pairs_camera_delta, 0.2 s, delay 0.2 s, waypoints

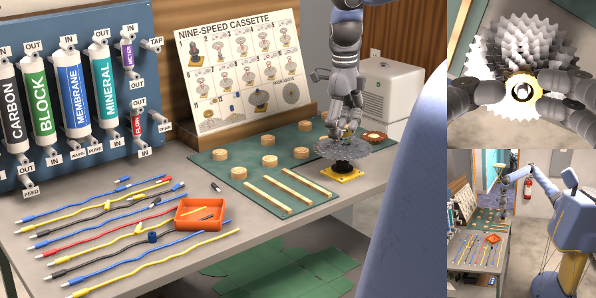R 299 -39 1482, 5 91 40, 54 -37 76, 29, tips 0 -27 158, 15 24 160, -15 25 160. Camera 1521, -5 -91 -41

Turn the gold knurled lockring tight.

position x=+1 y=+1 z=+0 rotation rx=+2.2 ry=+41.8 rz=+18.4 grip=-15 thumb thumb_x=+0 thumb_y=+7 thumb_z=-3 index index_x=+0 index_y=-6 index_z=-2 middle middle_x=+0 middle_y=-6 middle_z=-2
